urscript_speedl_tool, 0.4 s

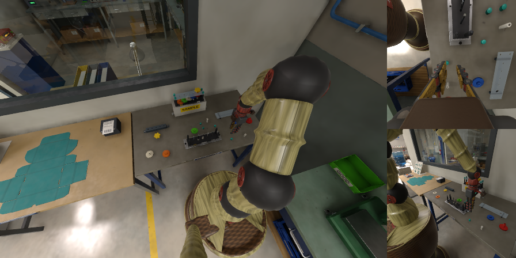R 278 768 491, -1 100 0, -27 0 96, 28. Base. Camera 891, 0 84 54, 100 0 0

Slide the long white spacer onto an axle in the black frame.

speedl(in_tool([-0.208, -0.038, 0.074, 0.00, 0.00, 0.00]), a=5)
rq_move(202)
set_base([0.000, 0.000, 0.000])
